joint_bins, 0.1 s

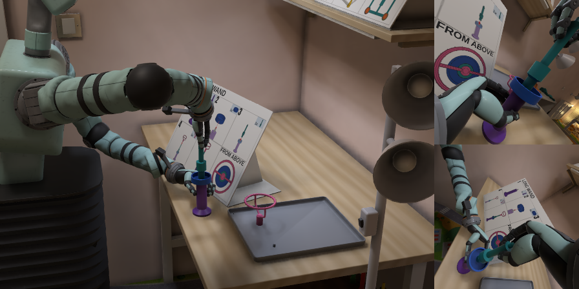R joints 107 74 -99 121 110 -39 10, 456 -123 951, 0 -1 -100, 43 90 -1, 3, tips 10 31 104, 19 50 105, 3 43 103. L joints 30 17 -50 92 7 -11 108, 457 -117 804, -1 -99 -17, -100 1 0, 23, tips 12 -21 104, 17 -56 105, 3 -56 105. Torso joints 204. Base. Camera 154 -1522 1555, 22 89 -39, 97 -24 0

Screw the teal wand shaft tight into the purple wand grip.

133 125 125 138 92 111 201 0 128 128 128 128 128 128 128 128 128 128 128 128 128 128 128 128 25 128 128 128 128 128 128 128 128 128 128 128 128 128
